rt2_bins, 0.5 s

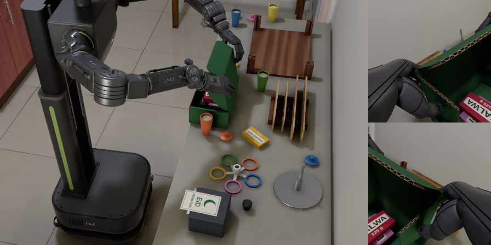R 573 -123 170, 8 44 -89, 96 19 18, 35, tips 12 19 104, 18 66 106, 3 67 105, -10 66 102, -23 67 92. L 588 72 171, 1 -45 -89, -92 35 -18, 37, tips 12 -17 104, 18 -67 105, 4 -68 105, -10 -66 102, -23 -68 92. Base. Camera 664 -1465 1257, -12 72 -68, 99 16 0

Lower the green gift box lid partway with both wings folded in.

0 124 128 125 126 122 127 166 128 125 128 128 126 127 128 125 128 128 122 128 128 122 128 124 128 125 130 122 128 159 128 132 129 128 129 128 128 132 129 128 133 128 128 134 128 128 128 128
